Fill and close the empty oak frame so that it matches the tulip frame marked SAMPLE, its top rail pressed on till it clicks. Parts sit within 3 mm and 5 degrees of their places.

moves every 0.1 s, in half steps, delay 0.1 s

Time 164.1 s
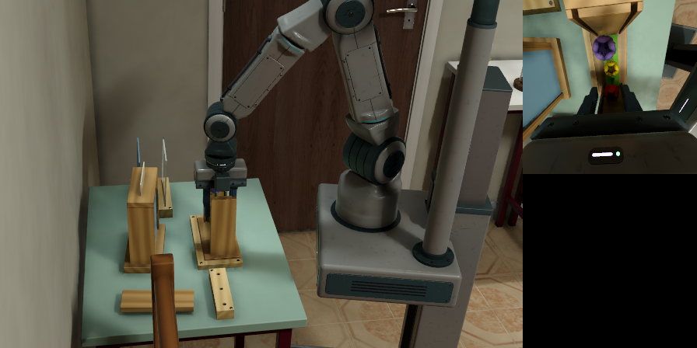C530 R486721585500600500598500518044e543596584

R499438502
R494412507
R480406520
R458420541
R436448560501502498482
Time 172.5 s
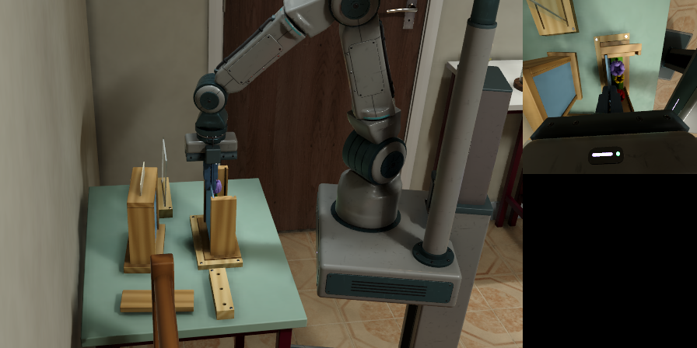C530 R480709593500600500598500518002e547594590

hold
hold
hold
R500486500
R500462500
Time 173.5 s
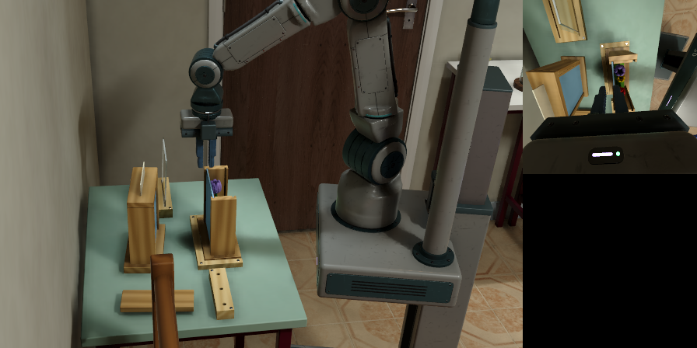C530 R476696599500600500598500518026e552592594

R433520590
R435518588
R437518591
R438518587
R440516579
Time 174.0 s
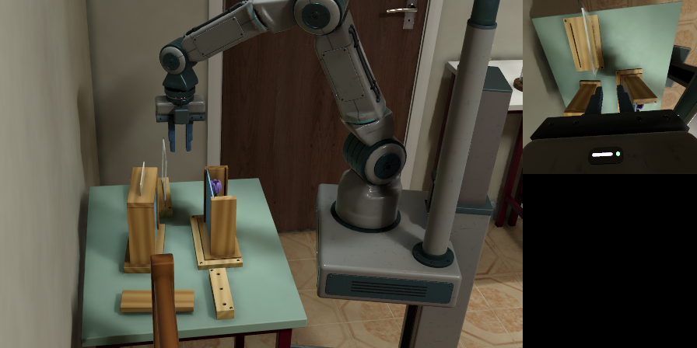C530 R459700621500600499598500518026e531600592

R452512564
R467510547
R483506526
R493502511
hold
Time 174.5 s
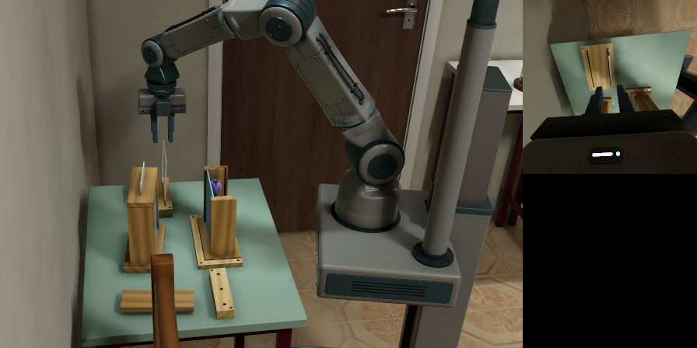C530 R448703636500600499598500518026e517607596

hold
R500512500
R500526500
R500534500
R500534500
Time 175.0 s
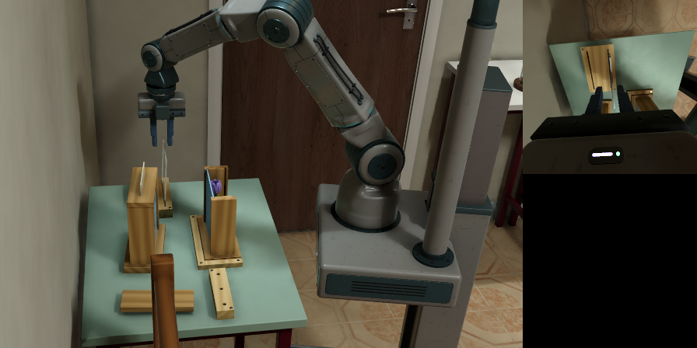C530 R447707636500600500598500518026e516608597

R500530500
R500522500
R500512500
hold
hold
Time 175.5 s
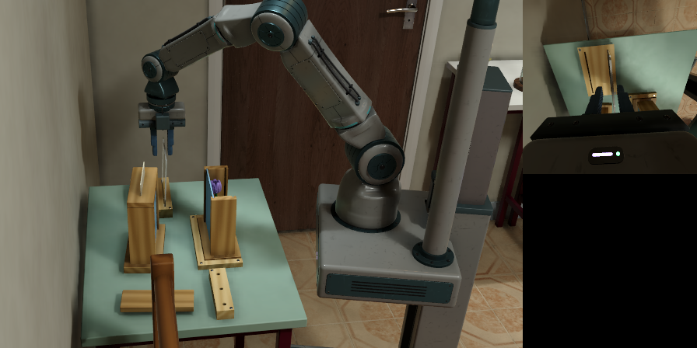C530 R447712636500600500598500518026e513610597

R500500500500500500474
hold
hold
hold
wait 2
R500472500
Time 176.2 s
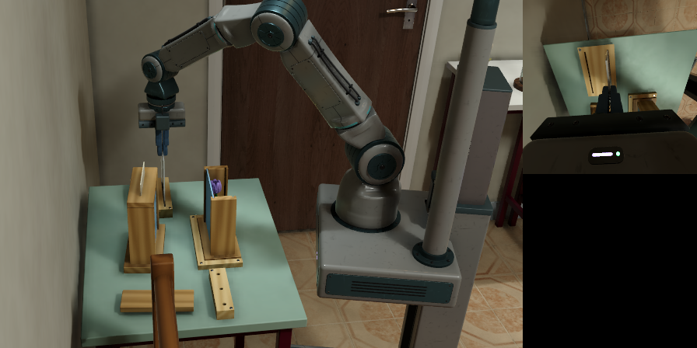C530 R447712636500600500598500518002e513610597

R502444501
R512414501
R526400505
R535392507
R542392507
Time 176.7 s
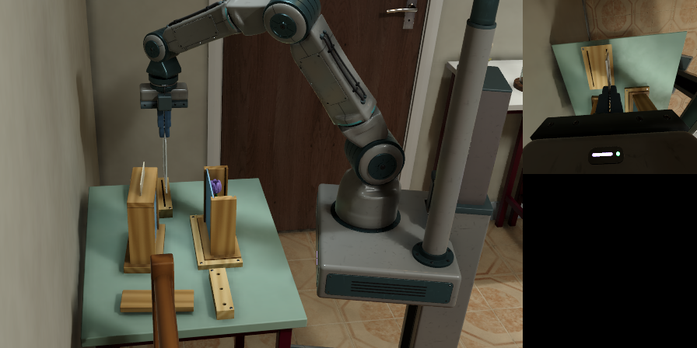C530 R450697637500600500598500518002e521605597

R544394507
R546396506
R550400499
R554410483
R558448453
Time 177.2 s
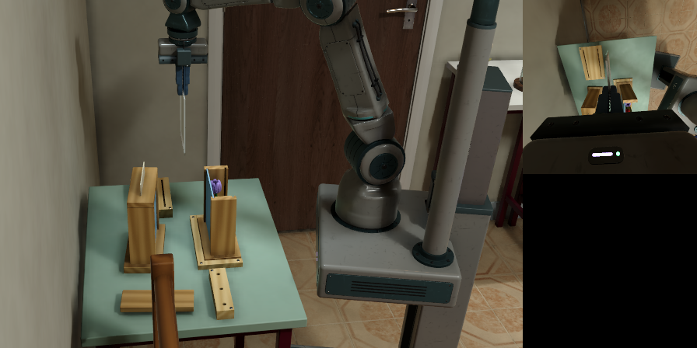C530 R461669638500600500598500518002e539596599

R558486422
R556512405
R555518401
R555522403
R555520403
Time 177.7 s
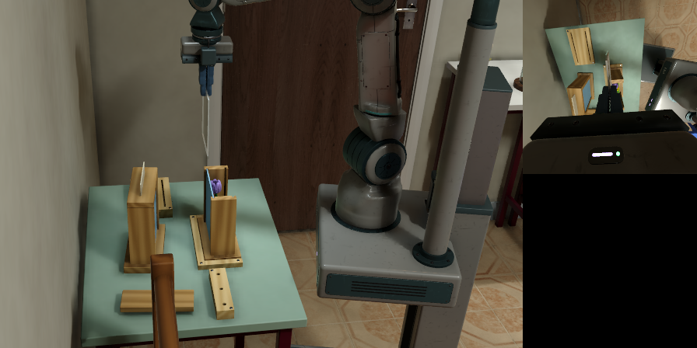C530 R476665619500600500598500518002e562591602

R551518408
R547516417
R535514437
R523510459
R511504480
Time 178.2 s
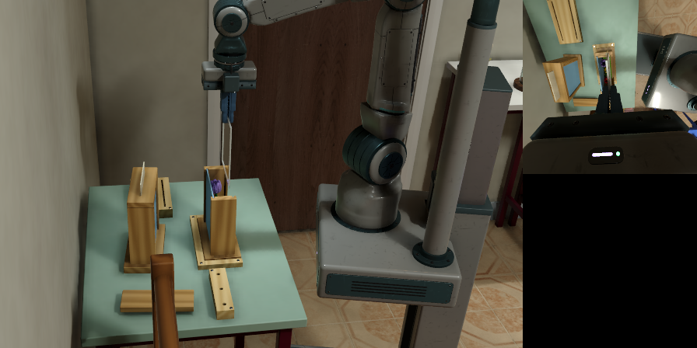C530 R489669597500600501598500518002e575590607

hold
hold
hold
hold
R499502502
R499506502
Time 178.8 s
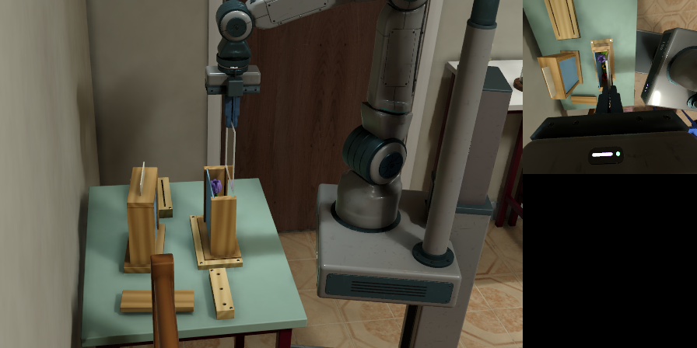C530 R491670595500600500598500518002e576590607

R500510500
R500512500
R500514500
R500514500
hold
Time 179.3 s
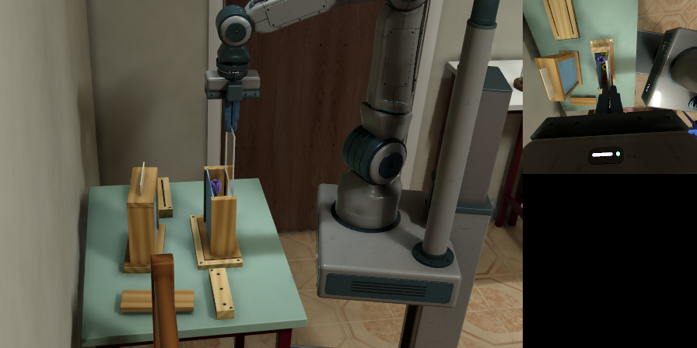C530 R491673595500600500598500518002e575590607

hold
hold
R500520500
R500544500
R500564500
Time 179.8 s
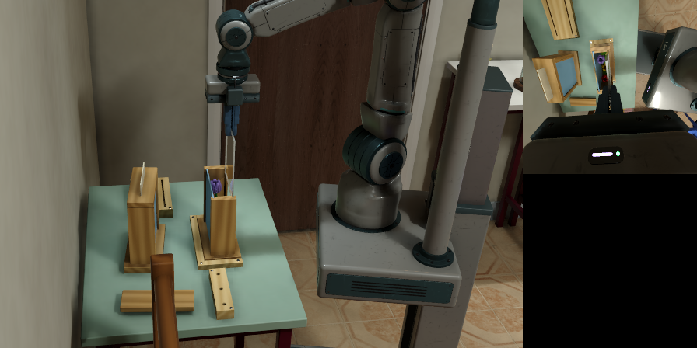C530 R491676595500600500598500518002e574590606

R500570500
R500572500
R500574500
R500574500
R500570500
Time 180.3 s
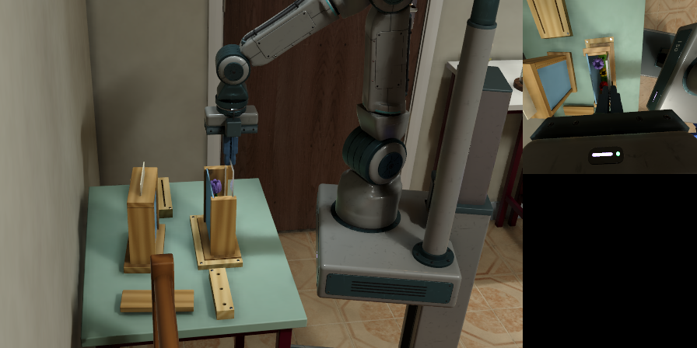C530 R491695595500600500598500518002e567590602

R502558501
R502544501
R500532500
R500524500
R500512500
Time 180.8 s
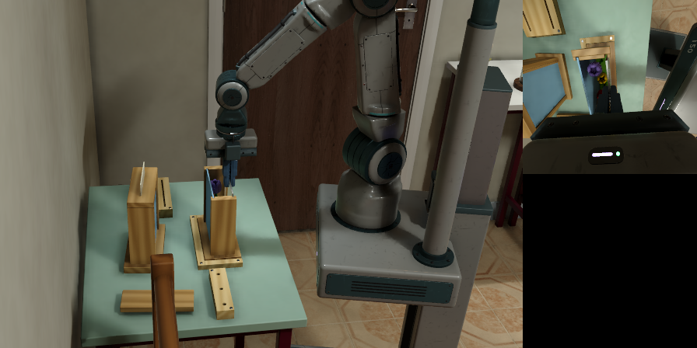C530 R491708595500600500598500518002e558591597

hold
hold
hold
R500500500500500500511
hold
hold
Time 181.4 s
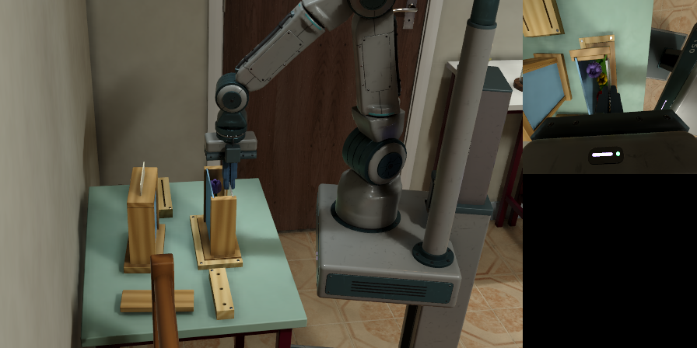C530 R491709595500600500598500518006e556591597

hold
R500486500
R500460500
R497430495500496500500
R495408488500490500500
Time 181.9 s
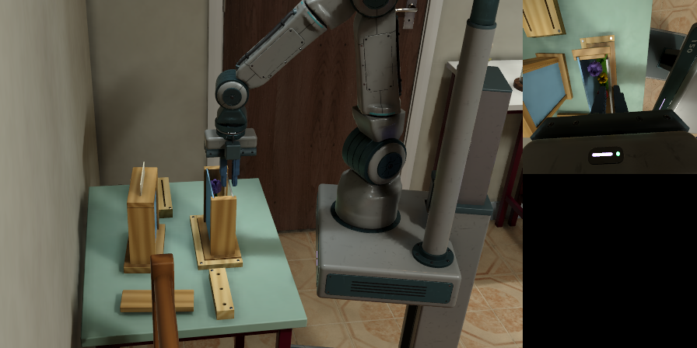C530 R491705595500600500598500518013e559591598

R486418474500482500540
R476454458501472498540
R468494448501464498540
R465516443501460498524
R467524444500460500500
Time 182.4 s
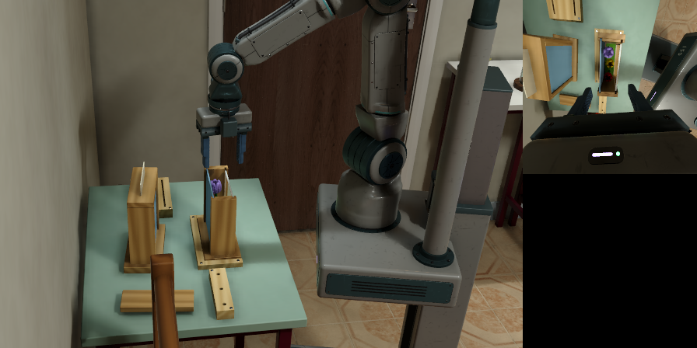C530 R486691587500600500593500537067e563590599

R467524444499460502500
R469526444499460502500e459510460
R469524444500460500500
R467526444500462500500
R467526446498462499500
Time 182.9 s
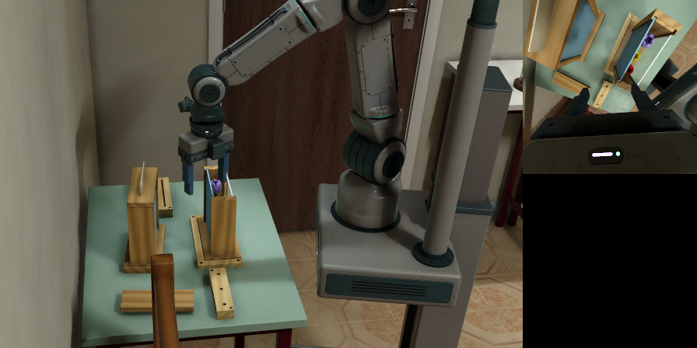C530 R478697572500600501574499568078e551593589

R467524446498460499500
R469524444499460502500
R469526444499462502500
R469526446500462500500
R467524446500462500500
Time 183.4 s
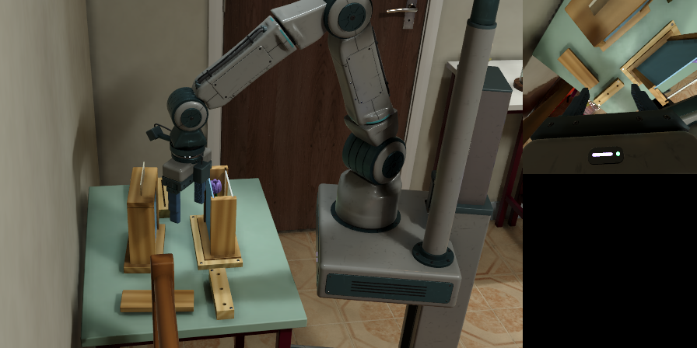C530 R470704557500600500546500589078e540597580

R467524446500460500500
R469526444500460500500
R467530444500462500500
R469544446499464502500
R473568453498466501500
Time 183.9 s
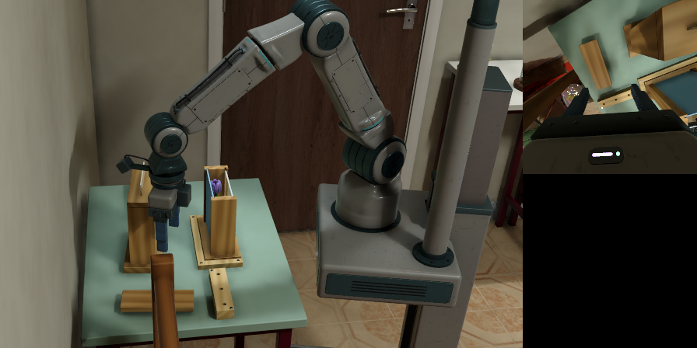C530 R461711543501600500512499599078e529605572

R480588466498474499500
R488596482500488500500
R497584495
R502560501
R501534502
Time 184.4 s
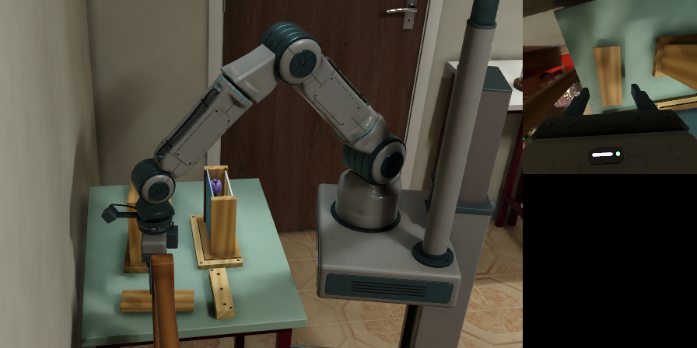C530 R457732535501600500493500600078e517616564

R500514500
R500502500
hold
hold
hold
R500520500
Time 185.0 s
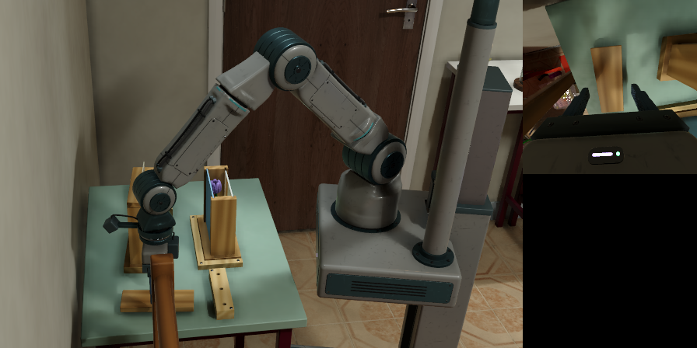C530 R457736535500600500494500600078e515618564

R500540500
R500546500
R500538500
R502520501
hold
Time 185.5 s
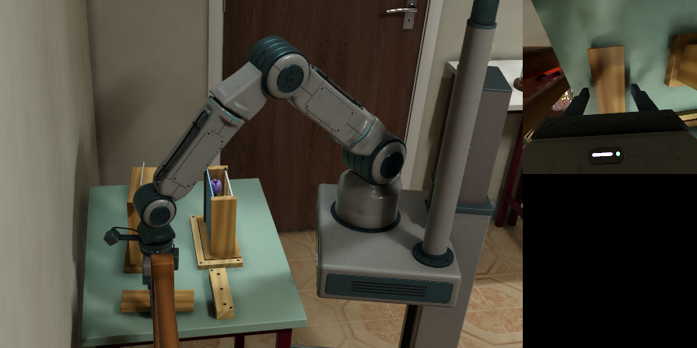C530 R457744535500600500494500600078e512622562

R500500500
R500500500500500500460
R500500500500500500460
R500498500500500500460
R500498500500500500490
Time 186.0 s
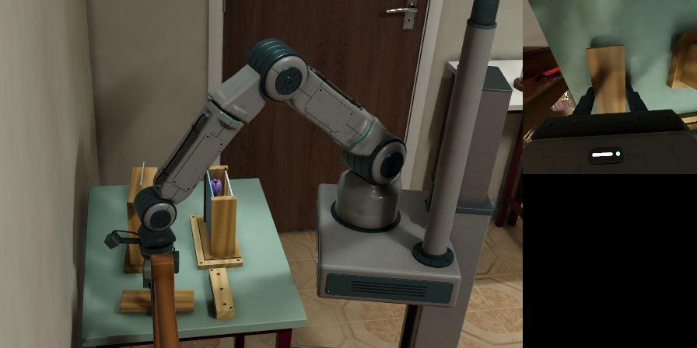C530 R457745535500600500494500600055e512622561

R500500500500500500490
R500500500500500500490
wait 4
R506474502
R512448503
R524420504
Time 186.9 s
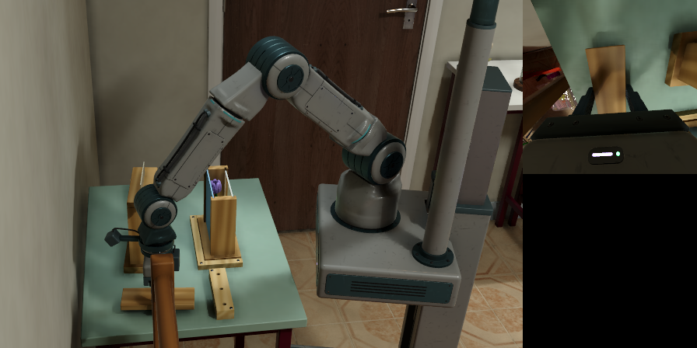C530 R458742535500600500494500600055e512621562

R531406506
R535396507
R539394508
R538396506
R537398510500502500500
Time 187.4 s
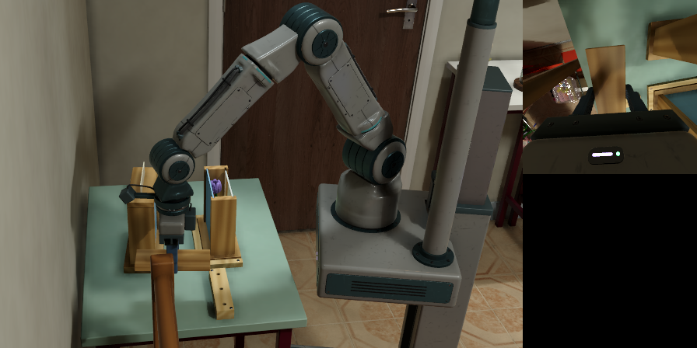C530 R466717537500600500494500600055e527607569

R538400520500508500500
R539408531500518500500
R533438540501528498500
R523470545501534498500
R514494549501536498500
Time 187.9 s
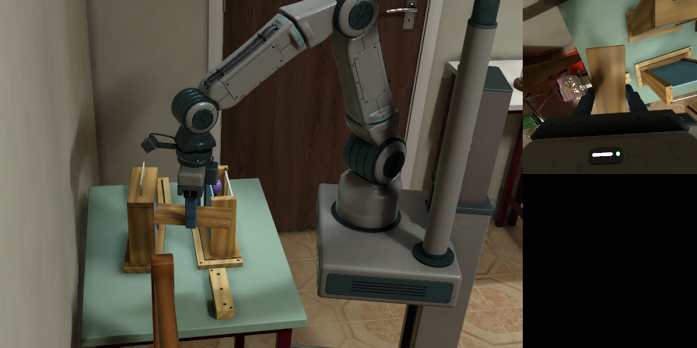C530 R476696544500600500509500600055e544596580

R511500551500536500500
R509504550500538500500
R509506550500538500500
R509508550500536500500
R509506550500536500500
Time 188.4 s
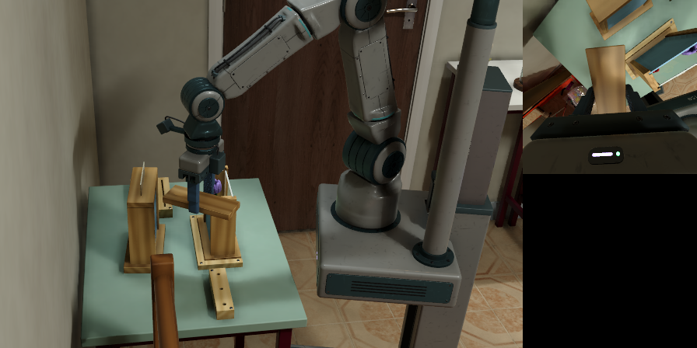C530 R478696557500600500541500591055e549594586

R512504549500538500500
R512506549500538500500
R510506548500536500500
R509506550500536500500
R509506550500538500500
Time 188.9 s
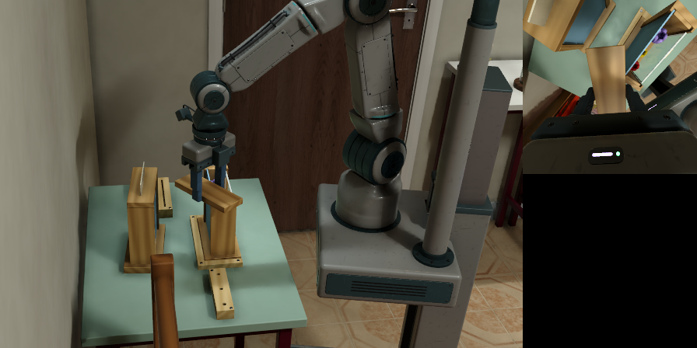C530 R481698570500600500569500572055e552592590

R511506551500538500500
R512506549501536498500
R509504550501536498500
R509504550502536501500
R510506548502536501500
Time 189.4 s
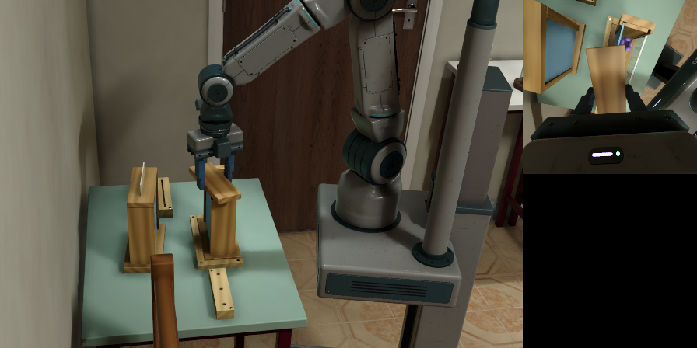C530 R483700583501600500589500545055e555592594

R511506544500534500500
R508506541500532500500
R506502531500524500500
R505502520500514500500
R504500509500508500500
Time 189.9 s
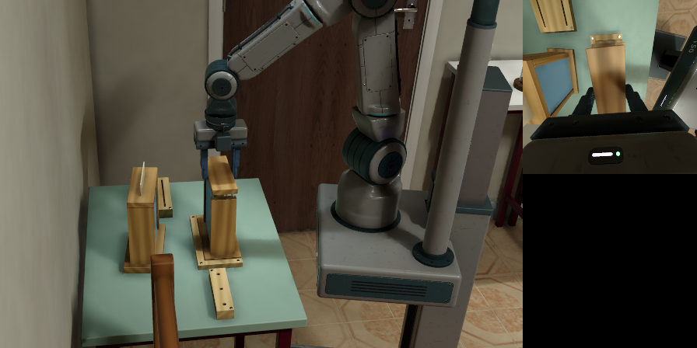C530 R485701593500600500598500520055e557591597

R501500504
hold
hold
R500502500
R500506500
R500510500
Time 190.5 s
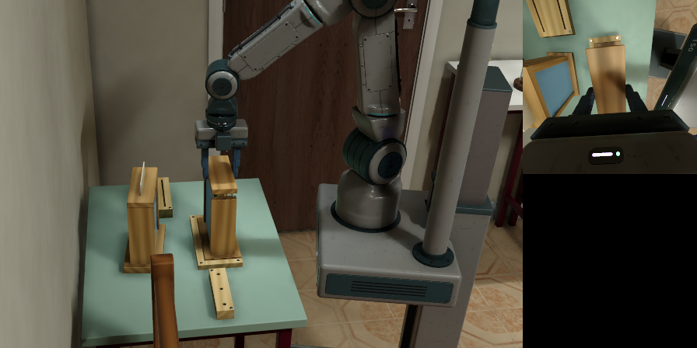C530 R486702594500600500598500518055e557591597

R500512500
R500514500
R500512500
hold
R500504500
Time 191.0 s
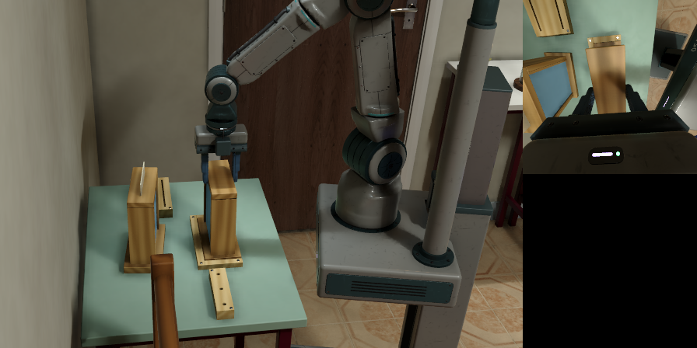C530 R486704594501600500598499518055e555592596

hold
hold
hold
R500508500
R500514500
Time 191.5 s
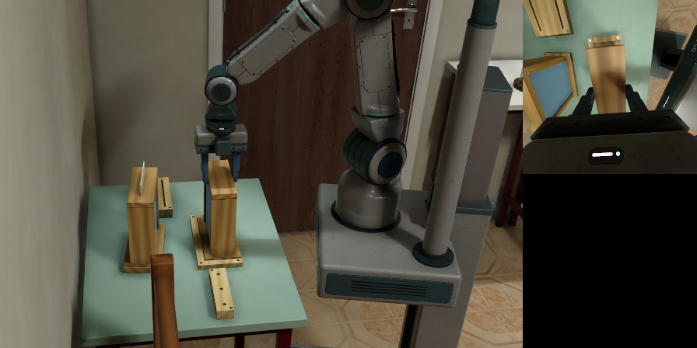C530 R486704594501600500598499518055e555592596

R500520500
R500524500
hold
hold
R500514500
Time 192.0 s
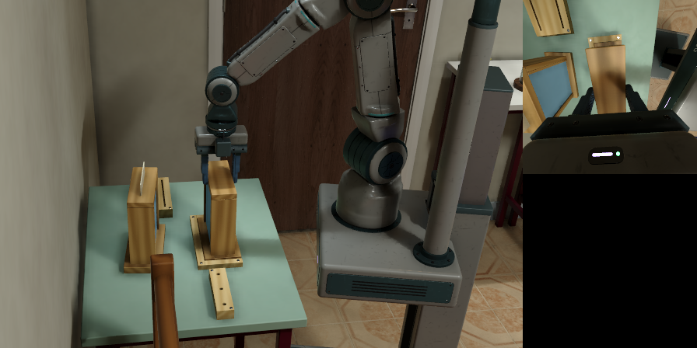C530 R486705594500600500598500518055e554592596

R500506500
R500498500
R500492500
hold
R500492500
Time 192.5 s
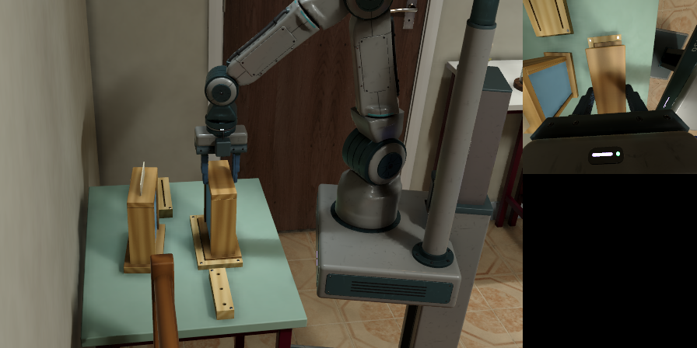C530 R486705594500600500598500518055e555592596

hold
hold
hold
R500500500
R500502500500500500519
R502502501
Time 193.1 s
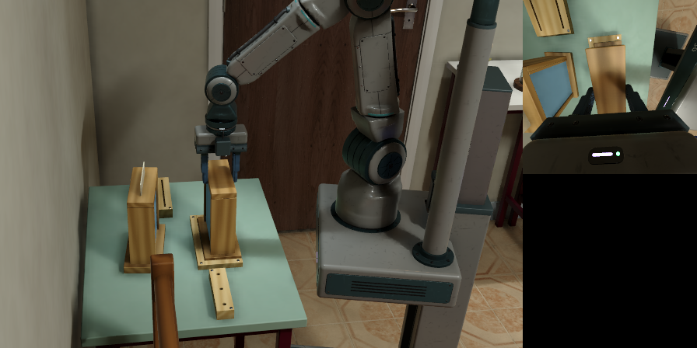C530 R485705594500600500598500518055e555592596

hold
hold
R500498500
R500478500
R502454501
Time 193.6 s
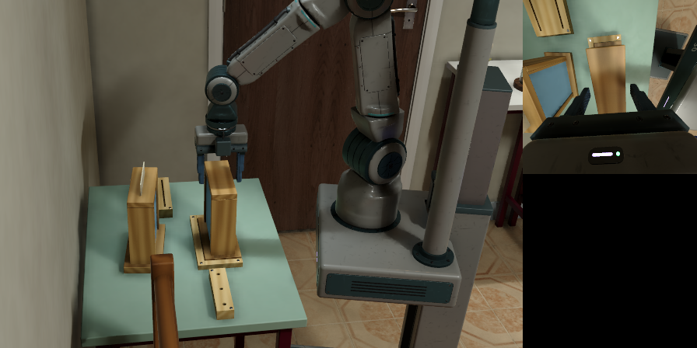C530 R486704594500600500598500518074e555592596

R512430501
R529416501
R553422502
R574436503e595502563
R579450505
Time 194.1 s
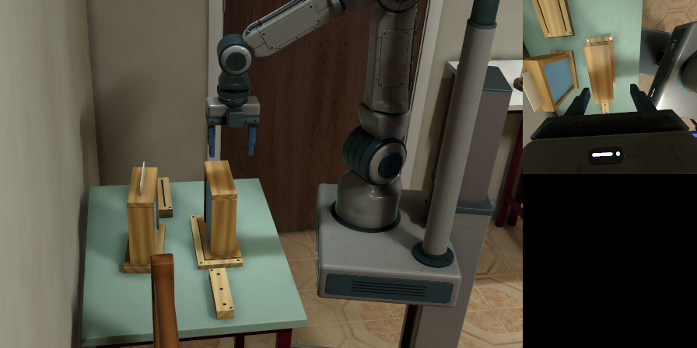C530 R494686594500600500598500518074e570590604

R571460504
R553472504
R535482499
R516492500
hold
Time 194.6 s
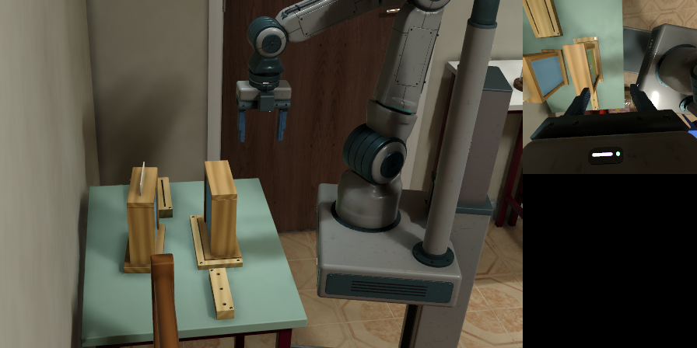C530 R508677595500600500598500518074e589593616

hold
R500500500
hold
hold
hold
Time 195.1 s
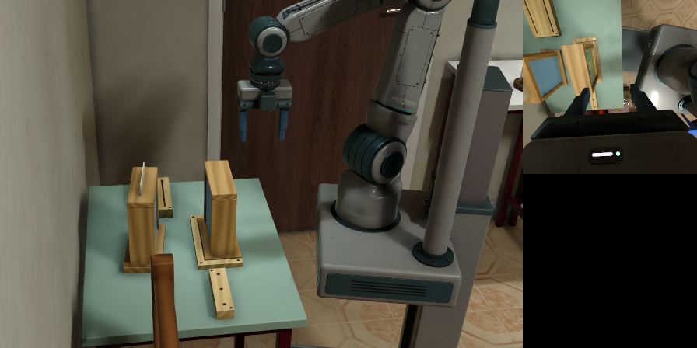C530 R508677595500600500598500518074e590593616

hold
hold
hold
hold
hold
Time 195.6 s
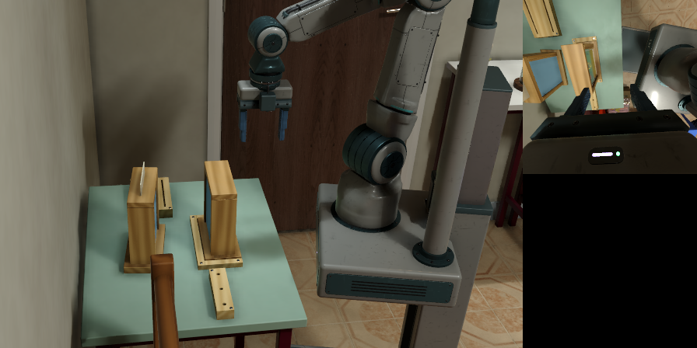C530 R508677595500600500598500518074e590593616

done
